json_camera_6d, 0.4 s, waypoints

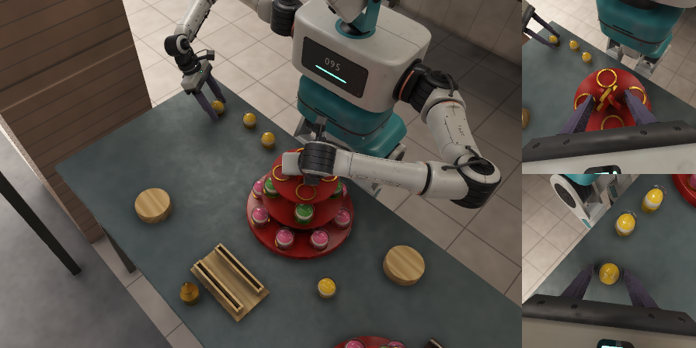R -149 -228 1444, 41 64 65, -28 77 -57, 70. L 113 -11 1066, 1 7 100, 100 2 -1, 72. Base. Camera 1832, 0 -60 -80
{"right": {"position": [-0.149, -0.228, 1.444], "rotation": [0.865, -0.051, -0.499, -0.284, 0.770, -0.571], "gripper": 0.070}, "left": {"position": [0.113, -0.011, 1.066], "rotation": [0.020, -0.997, 0.070, 1.000, 0.019, -0.009], "gripper": 0.072}, "base": [0.000, 0.000, 0.000]}

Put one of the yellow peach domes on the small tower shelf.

{"right": {"position": [-0.149, -0.228, 1.444], "rotation": [0.865, -0.045, -0.499, -0.285, 0.775, -0.564], "gripper": 0.046}, "left": {"position": [0.113, -0.010, 1.067], "rotation": [0.019, -0.997, 0.081, 1.000, 0.019, -0.009], "gripper": 0.089}, "base": [0.000, 0.000, 0.000]}
